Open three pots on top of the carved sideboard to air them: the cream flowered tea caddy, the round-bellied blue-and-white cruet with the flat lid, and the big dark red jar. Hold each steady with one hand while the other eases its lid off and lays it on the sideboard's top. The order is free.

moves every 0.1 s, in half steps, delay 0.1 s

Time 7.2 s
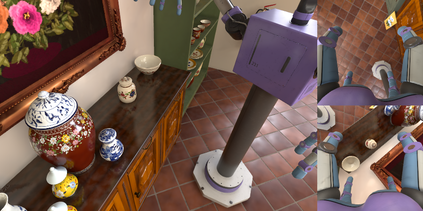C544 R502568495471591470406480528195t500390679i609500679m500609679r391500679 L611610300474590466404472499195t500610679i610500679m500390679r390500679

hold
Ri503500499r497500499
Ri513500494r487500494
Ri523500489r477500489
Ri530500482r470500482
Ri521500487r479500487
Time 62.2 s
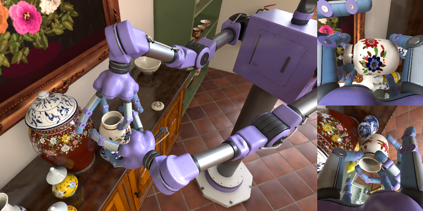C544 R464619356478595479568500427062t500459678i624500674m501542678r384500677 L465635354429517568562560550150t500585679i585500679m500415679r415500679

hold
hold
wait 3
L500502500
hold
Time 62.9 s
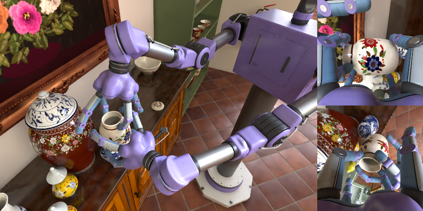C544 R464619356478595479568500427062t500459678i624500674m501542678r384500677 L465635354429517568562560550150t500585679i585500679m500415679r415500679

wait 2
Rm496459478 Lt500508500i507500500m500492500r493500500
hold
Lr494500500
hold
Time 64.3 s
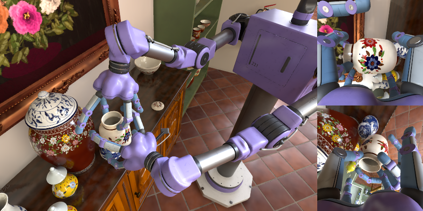C544 R464619356478595479568500427062t500459678i624500674m500542678r384500677 L466635352429517568562560550165t500593679i592500679m500408679r408500679

L533492470
L538492464
R501492508500498500500 L544490457
R503484524500494500500 L551486450
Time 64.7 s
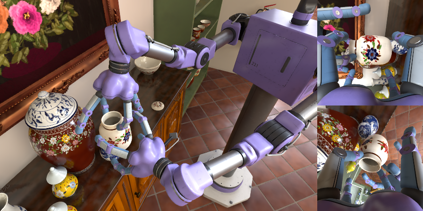C544 R464619356478595479569500427062t500459678i624500674m500542678r384500677 L474633345429517568562560550165t500593679i592500679m500408679r408500679

R501478544500492500500 L551494452
R497476563500488500500 L550510460498498500500
R492478577500486500500 L534532480498492502500
R485488588500484500500 L509552509496490502500
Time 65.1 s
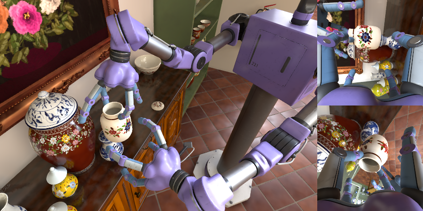C544 R464615366479595477574500432062t500459678i624500674m499542678r384500677 L484633336428518567561561550165t500593679i592500679m500408679r408500679

R478504595500486500500t500528487i505500497m499459478 L487564532494488503500
R472522596502488498500 L476566541494488503500
R470538592502488498500 L475564543494488505500
R467552586502490500500 L474562541494488503500
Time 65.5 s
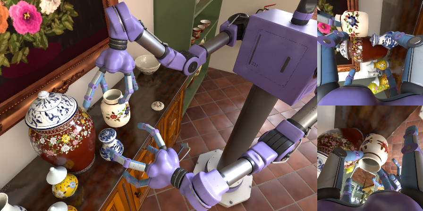C544 R460617385481595474580500440062t500459678i628500672m500542678r384500677 L481647342422519559556564553165t500593679i592500679m500408679r408500679

R469560586502494500500 L476562541494486503500
R473560583 L478556539496488502500
R479558585500502498500 L482552534496488500500
R484558588500508498500 L481546530496490500500
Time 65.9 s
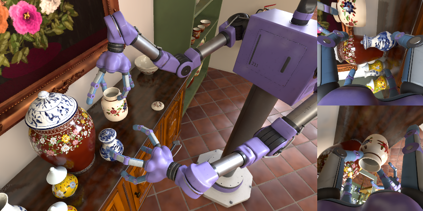C544 R454630404482595474582500443062t500459678i629500671m500541678r384500677 L476659350417519552550567555165t500593679i592500679m500408679r408500679

R490554592502512500500 L485540528496492500500
R494550593502514500500 L488532521496492500500
R498548593500518498500 L492526519498494500500
R500546595500520498500 L494520515498496500500
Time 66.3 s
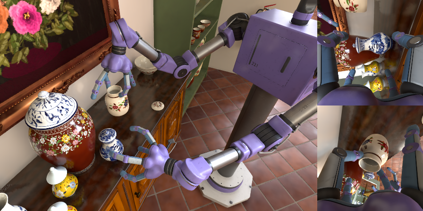C544 R452642423480595476577500436062t500459678i629500671m500541678r384500677 L473667355413520546546569556165t500593679i592500679m500408679r408500679

R504542594502522500500 L495512509
R510536595502524500500 L498506504
R516532595500526500500 L500502502500498500500
R523526596500526498500 L500500500
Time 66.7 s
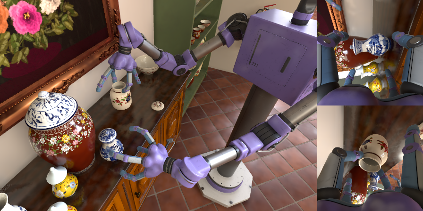C544 R453651444476595480564500424062t500459678i629500671m500541678r384500677 L472670356413520545545569556165t500593679i592500679m500408679r408500679

R527520596500526498500
R530514593500526498500
R528516591500526498500
R522520588500524498500
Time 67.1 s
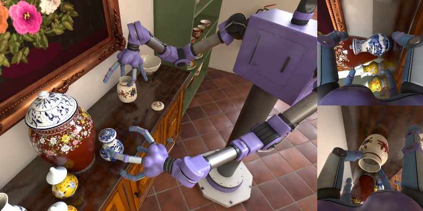C544 R459655464472595485548500412062t500459678i629500671m500541678r384500677 L472670356413520544545569556165t500593679i592500679m500408679r408500679

R503528560500516498500
R478536519
R467538492500502498500
R477532490
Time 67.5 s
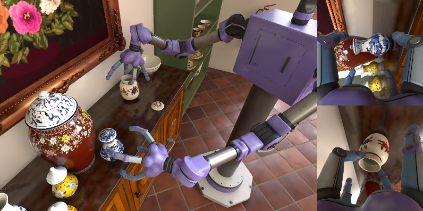C544 R458663473472595487539499408062t500459678i629500671m501541678r384500677 L472670356413520544545569557165t500593679i592500679m500408679r408500679

R492520497
hold
R500502498
hold
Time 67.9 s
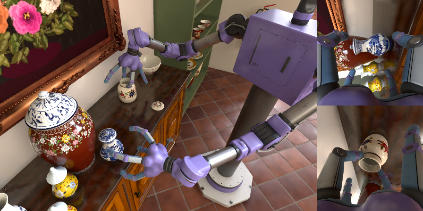C544 R456666472471595488539500408062t500459678i629500671m500541678r384500677 L472670356413520544545569557165t500593679i592500679m500408679r408500679

L500500500
R500504500t500521491m498468485 L498502502t500492500i495500500m500505500r505500500
Rt500507497m499488496 L490502505
Rt500499500m500501500 L481504510502500500500i495500500m500505500r505500500
R498504500t500497500m500503500 L471508515t500500501i496500501m500504501r504500501
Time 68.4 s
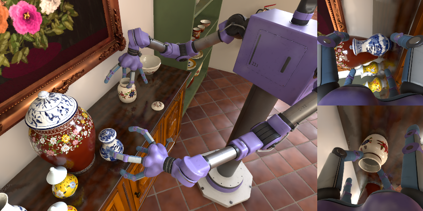C544 R456666472471595488539500408063t500459678i629500671m500542678r384500677 L471670357413520544545569556156t500587679i589500679m500411679r411500679

Rt500495500m500504500 L468510518t500490501i481500501m500519501r519500501
Rt500488500i508500494m500510500r485500492 L464512518t500501500i499500500m500502500r502500500
R502500500i507500495r483500491 L464516518498500500500t500490500i483500499m500517499r517500499
R515504504t500494501i512500490r483500490 L464516518t500504499i508500499m500492499r493500499
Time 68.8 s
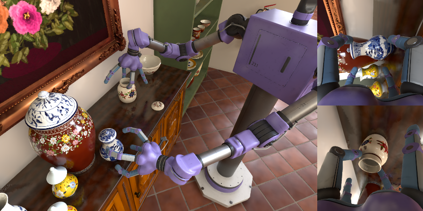C544 R456667472472595488539500408076t500452678i630500670m500548678r381500675 L464672360413520545545569557138t500581680i577500680m500423680r423500680

R527504511i510500492r485500489 L464516516498500498500
R532490519i509500493r488500490 L464514518
R534474516500498502500i509500492r491500492 L466510518t500502500
R532464515500500500500i505500496 L469508515500500500500i501500500r498500500
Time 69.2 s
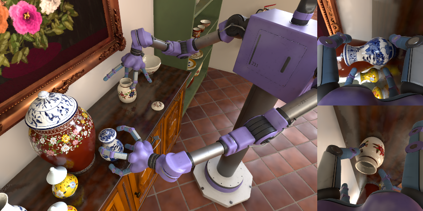C544 R460666474471595488539500408089t500446679i639500663m500554678r359500662 L457675364413521545545569556148t500584679i584500679m500416679r417500679

R527462511i504500497r497500498 L473506513
R515476506 L479508508
L487506507500498498500
Ri501500499 L494504503
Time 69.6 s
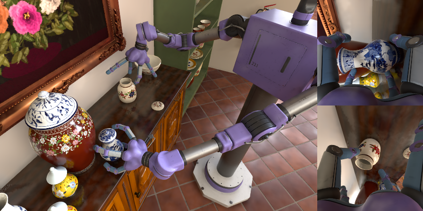C544 R466660477471595488539500408089t500446679i645500658m500554678r353500657 L451677367413520545545570556150t500585679i585500679m500415679r416500679

hold
hold
R498486482498500504500t500494500m500506501 Lt500494500i495500500m500505500r505500500
R498474462497500508500t500488500m500512501 L498502500
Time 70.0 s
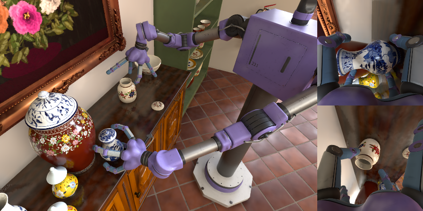C544 R466660477471595488539500408089t500446679i645500659m500554678r354500658 L450677367413521544545569556150t500585679i585500679m500415679r416500679

R500464444495504511500m500510500 Lm500505500r505500500
R499458432491508513500 L500502500i495500500m500505500r505500500
R499454416487516509500 L502504500t500499500i495500500m500505500r505500500
R500456405481524506500 Lt500498500i495500500m500505500r505500500
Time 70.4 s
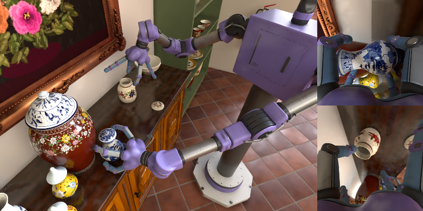C544 R465652466464592485536499407110t500435679i645500659m500565679r354500658 L450677367413521544545569556138t500579679i579500679m500421679r421500679

R497462400476530501500 L500504500t500497500i495500500m500505500r505500500
R499468401471534495500 Lt500497500i495500500m500505500r505500500
R500470403469536489500 Lt500496500i495500500m500505500r505500500
R498474408468538485500 Lt500495500i495500500m500505500r505500500
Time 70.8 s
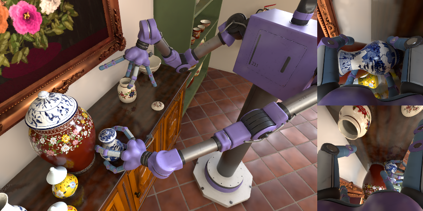C544 R465644445460589477516482403111t500434679i645500659m500565679r354500658 L450678368413521544545569556129t500576679i573500679m500427679r427500679

R498476412470540483500 L500500500t500495500i495500500m500505500r505500500
R499480414472542481500 Lt500495500i495500500m500505500r505500500
R497482418472544479500 Lt500495500i495500500m500505500r505500500
R497482422471544477500 Lt500501500i495500500m500505500r500501500
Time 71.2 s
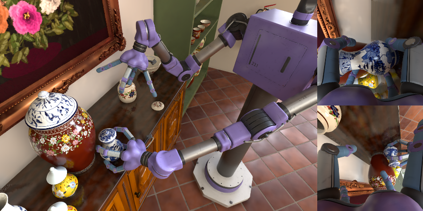C544 R464639426463588469484461409111t500434679i645500659m500565679r354500658 L450678367413521544545569556118t500571679i567500679m500433679r432500679

R498482426473544477500 Li495500500m500505500
R500484426475546475500 Li495500500m500505500
R500484428477546474500 Li495500500m500505500
R500484430477546474500 Li495500500m500505500
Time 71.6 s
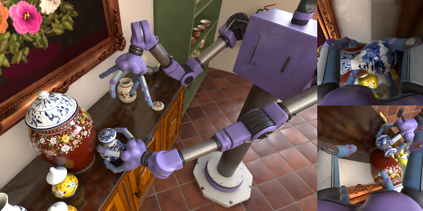C544 R464635409468587464447452430111t500434679i645500659m500565679r354500658 L450678367413521544545569556114t500572679i562500679m500439679r432500679

R500484430479548476500 Li495500500m500505500
R500484430481548476500 Li495500500m500505500
R503484431483548474500 Li495500500m500505500
R505484433485550473500 Li494500500m500505500
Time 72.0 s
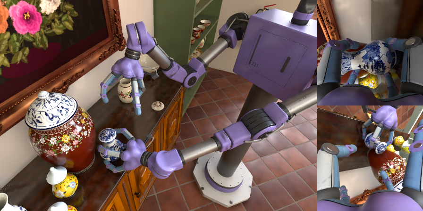C544 R464632393471588462419456461111t500434679i645500659m500565679r354500658 L450678367413521544545569556108t500572679i556500679m500444679r432500679

R505484433485550475500 Li495500500m500505500
R505484433485550477500 Li495500500m500505500
R503486437487552477500 Li494500500m500505500
R505486437487552477500 Li499500500m500505500
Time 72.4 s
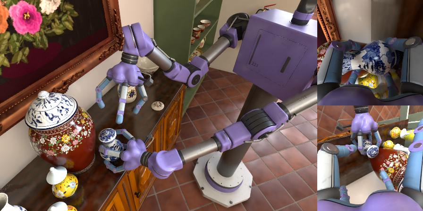C544 R465629379474589462404472499111t500434679i645500659m500565679r354500658 L450678367413521544545569556102t500572679i550500679m500450679r432500679

R506486441488550479500 Lm500505500r500499500
R504486445490548481500 Lt500489499i484500495m500513496r515499498
R503488451490544483500 Lt500477496i467500487m500528488r532500493
R504490459491536487500 Lt500466492i455499477m501542478r547500485
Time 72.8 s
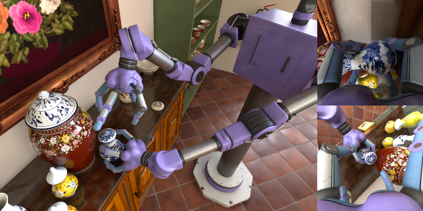C544 R466626366475590465408489537111t500434679i645500659m500565679r354500658 L450678367413521544545569556097t500571679i549501679m500454679r433500679

R503492472493528491500 Lr546501485
R502494480495520492500 Lt500470493i457499479r546502485
R501496488496510496500
Lr546503485
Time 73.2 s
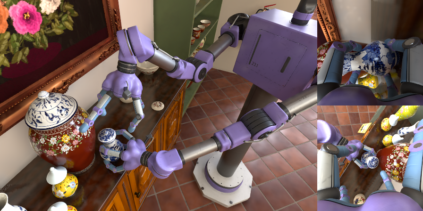C544 R466624359476591466418499558111t500434679i645500659m500565679r354500658 L450678367413521544545569556093t500567678i546500678m499455678r435499678

hold
R500500500500500500500
hold
hold
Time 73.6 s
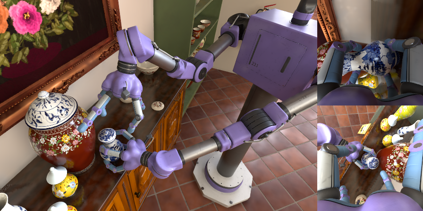C544 R466624359475591466419500559111t500434679i645500659m500565679r354500658 L450678367413521544545569556093t500567678i546500678m499455678r435499678

L502486498
L504472498
L509454493i458498480m503540479r546503485
R500502500 L517446486502500502500
R495518494 L527452469500508502500
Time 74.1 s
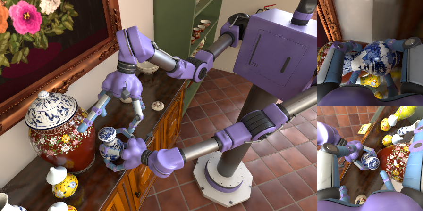C544 R466624359476591466419500559111t500434679i645500659m500565679r354500658 L451673367413521544545569556093t500568678i546500678m498455678r434499678

R493534487 L533460454500516502500
R490538485 L532466444500518502500
R493532489 L531474448500516500500
R495518494 L524480459500512500500
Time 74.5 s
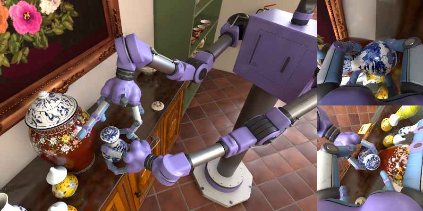C544 R465630357476591466419500559111t500434679i645500659m500565679r354500658 L457665358417521551549569553093t500568678i546500678m498455678r434499678

R498506498 L517486470500508500500
L510492483i459497480m504540479
L504496496500502500500
hold
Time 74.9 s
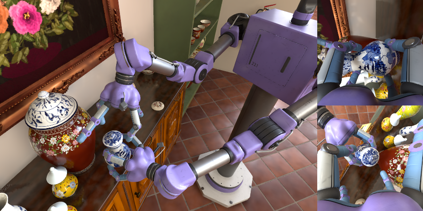C544 R464632356476591466419500559111t500434679i645500659m500565679r354500658 L461663352420521556553569549093t500568678i546500678m498455678r434499678

hold
hold
R498512496t500512500m500488500
R495524490
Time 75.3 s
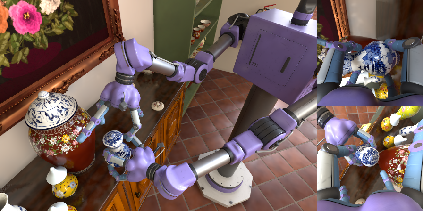C544 R464632356475591466419500559111t500435679i645500659m500565679r354500658 L461662352420521557553569549093t500568678i546500678m498455678r434499678

R493532489t500512500m500488500 Li459496480m505540479r546504485
R491532489t500513500m500488500
R493530489t500513500m500488500
R493524491t500513500m500488500
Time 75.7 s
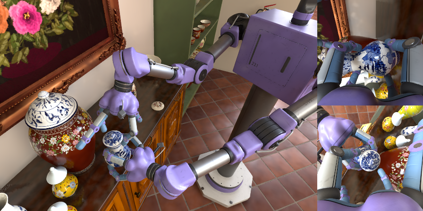C544 R463639353476591466419500559076t500453679i645500659m500549679r354500658 L461662352420521557553569549093t500568678i546500678m498455678r434499678

R497514494t500506500
Rt500503498i501500499m499494498
Rt500508495i498500502m499486494r504500503
Rt500514494i494500505m499479491r508500507
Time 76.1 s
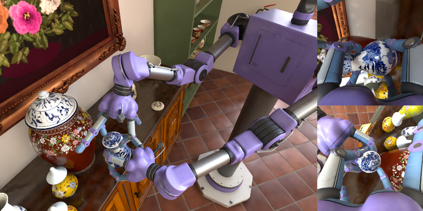C544 R462641352475591466419500559068t500457679i644500659m501545679r354500658 L461663352420521557553569549093t500568678i546500678m498456678r434500678

Rt500515494i491500507m499479492r508500506
Ri491500507r508500506
Ri494500504r508500506
Ri497500502r508500505
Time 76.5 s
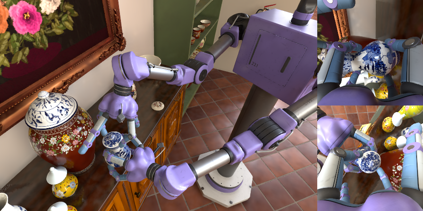C544 R462641352475591465419500559067t500458678i632500669m501544678r364500666 L461663352420521557553569549093t500568678i546500678m498456678r434500678

Rr508500505
Rr508500505
Rm498479493r508500505 Li460495481m507540480r546504485
Rr508500504
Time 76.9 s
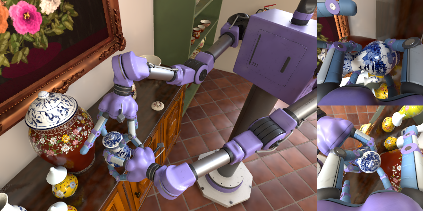C544 R462641352475591465419500559067t500458678i627500672m501544678r374500672 L461663352420521557553569549093t500568678i546500678m498456678r434500678

hold
hold
Ri502500499r504500501
hold
hold
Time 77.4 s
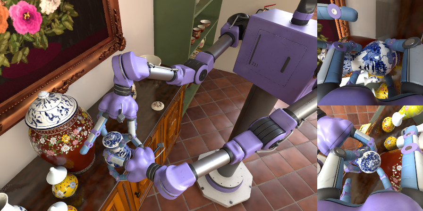C544 R462641352475591465419500559067t500458678i628500672m501544678r383500676 L461663352420521557553569549093t500568678i546500678m498456678r434500678

R500498502
R500488502
R500478502
R500470500
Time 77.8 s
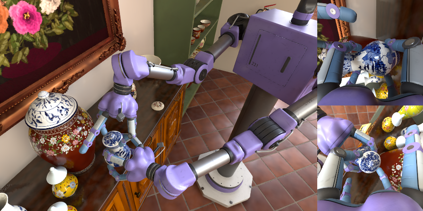C544 R462639352476591466419500559067t500458678i629500671m499544679r385500677 L461662352420521557553569549093t500568678i546500678m499455678r434500678

R500466500
R500468500m501479492 L502502500
R500480500
hold
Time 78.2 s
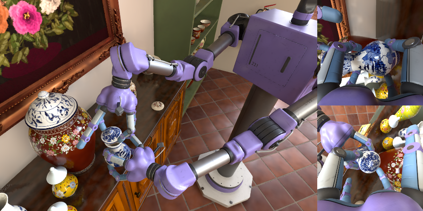C544 R462633352475591466419500559067t500458678i629500671m499544679r385500677 L461662352420521557553569549093t500568678i546500678m499455678r434500678

hold
hold
R502498518500506500500
R504498538500512500500 Lm508540479r546505484
R505502560500518500500
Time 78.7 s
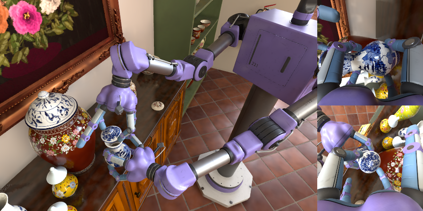C544 R462633354475591466420500560067t500458678i629500671m500544679r385500677 L461662352420521557553569549093t500568678i546500678m499455678r434500678

R508508574500524500500
R517522585500526500500
R526534588502526500500
R534548587502524498500
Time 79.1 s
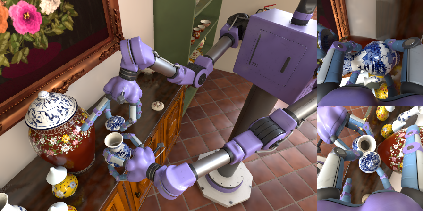C544 R464635368469590470430500572067t500458678i629500671m500544679r385500677 L461662352420521557553569549093t500568678i546500678m499455678r434500678

R541558582502520498500
R547566579502516498500 L495504507498498500500i460494481r546506484
R551568577502514498500 L489510513496496500500
R551566577502514498500 L486514524496492500500
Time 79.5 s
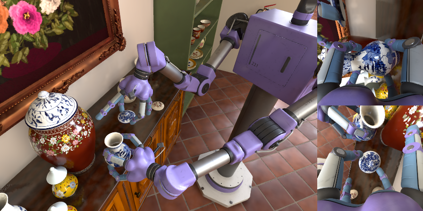C544 R472646386465590474442501581067t500458678i629500671m500544679r385500677 L461663352420521556553569549093t500568678i546500678m499455678r434500678

R553566579504514498500 L483512528498488500500
R551566581504516498500t500514495m502479492 L478514535500486498500
R547568581502516498500 L474514535500484500500
R545570582502514498500 L475520529500486500500
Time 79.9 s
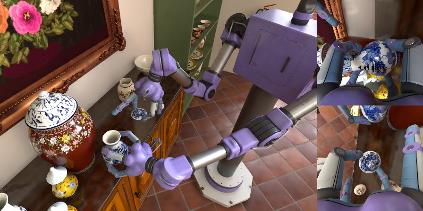C544 R483660403463590479451500587067t500458678i629500671m500544679r385500677 L457666358416522550549570552093t500568678i546500678m499455678r434500678

R543574580502512498500 L478526521500490500500
R536582569502510498500m499479491 L483528512
R526586557 L489530511
R516580532 L493526507
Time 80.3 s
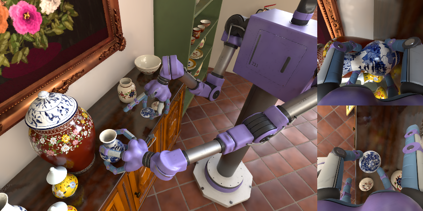C544 R492675420461591482459500591067t500458678i629500671m501544678r385500677 L452671362413522544545570555093t500568678i546500678m499455678r434500678

R505570511500502500500 L494524505
R502556502t500510497m499487496 L496518500i460493481
R502540500t500505499m499495500 L500512500
R500518500t500493505i517500486m500511508r469500481 L500504498
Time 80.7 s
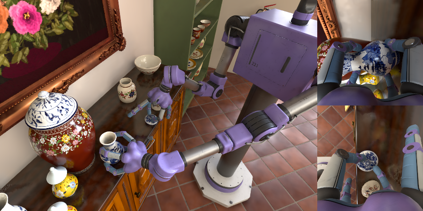C544 R493690424461591483460500592033t500472673i629500671m500524671r385500677 L451677364413522544545570555093t500568678i546500678m499455678r434500678

R500500500t500493504i517500487m499509506r471500482 L500498500
Rt500500501i508500493m499500502r485500490
Rt500510496i494500505m498489496r502500502
Ri492500506m498488495r505500504
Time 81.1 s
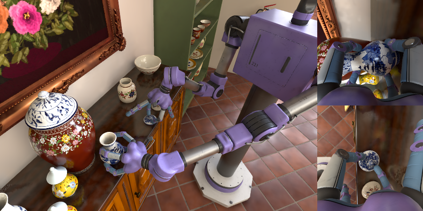C544 R493691424461591483460500592041t500468677i643500660m502529675r361500663 L451677364413522544545570555093t500568678i546500678m499455678r434500678

Rt500507497i492500506m498490496r504500503
R500500500t500503499m499495498
R500494502t500492503i502500499m499509504r498500499 L500500498
R500490500t500476505i509500493m499528507r494500495 L500502498
